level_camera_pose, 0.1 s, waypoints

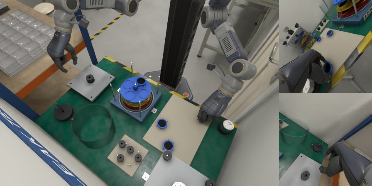R -296 518 471, 7 100 -5, -57 0 -82, 22, tips 15 21 124, 15 72 126, 6 43 74, -10 41 66, -22 39 59. L 272 667 315, 7 99 -8, 78 0 63, 26, tips 15 -19 125, 15 -76 126, 6 -43 74, -10 -40 66, -22 -39 59. Base. Camera 691, -1 84 54, 100 2 0
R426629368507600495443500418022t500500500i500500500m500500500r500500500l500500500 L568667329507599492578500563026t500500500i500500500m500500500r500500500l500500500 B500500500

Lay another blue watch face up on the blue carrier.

Rm500500499l501500500 L568667329506599492578500563011t500495499i501506499
